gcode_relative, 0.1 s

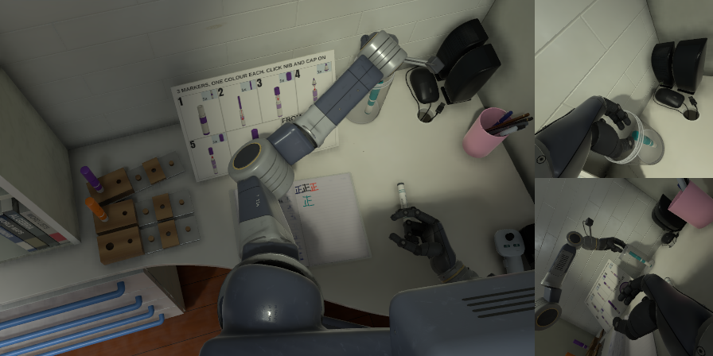R 362 -3 114, 0 99 15, 100 0 0, 29, tips 15 25 124, 24 69 125, 6 69 125, -10 40 66, -21 39 59. L 695 95 175, 2 -4 -100, -100 0 -2, 19, tips 15 -29 125, 24 -64 125, 6 -64 126, -10 -40 66, -22 -39 59. Base. Camera -13 199 1132, 38 8 -92, 23 -97 1

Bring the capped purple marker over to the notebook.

T2 G91 G1 X0.0 Y0.0 Z0.0 A0.0 B0.0 C0.0 S19.3
